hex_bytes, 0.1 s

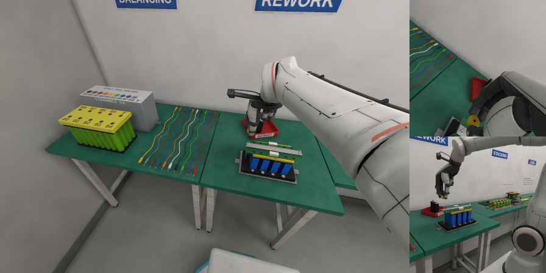R 188 411 501, 0 100 -1, 22 1 97, 16, tips 21 46 176, 34 85 178, 9 83 178, -14 61 80, -31 59 72. Base. Camera 626, 0 67 74, 100 0 0

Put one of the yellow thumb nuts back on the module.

7EA80B89E800800800FC7800800800800800800800800800800800800800800800800800800
